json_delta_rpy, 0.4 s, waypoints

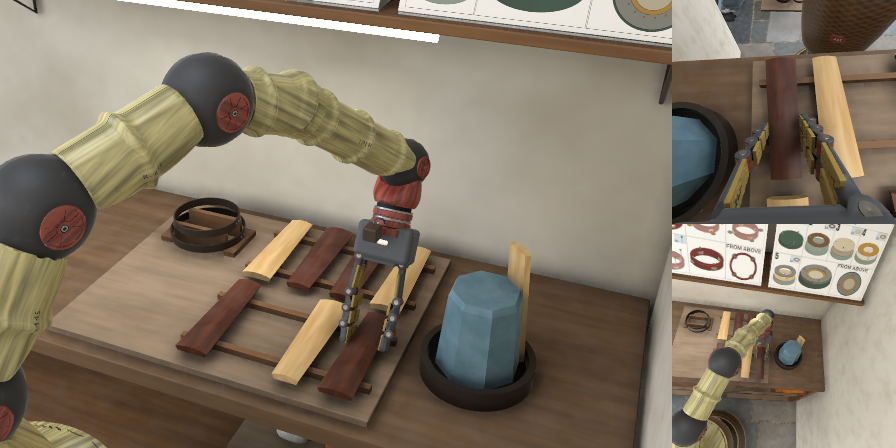R 609 -73 44, -46 -17 -87, -36 93 0, 48. Base. Camera -134 -713 839, 62 59 -52, 70 -72 1

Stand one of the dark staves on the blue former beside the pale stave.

{"arm": {"position": {"x": -9.6, "y": -35.2, "z": 91.9}, "rotation": {"roll": 10.4, "pitch": -21.6, "yaw": 4.2}, "grip": 0.27}, "base": {"forward": 0.2, "left": 0.0, "turn_left": 0.0}}
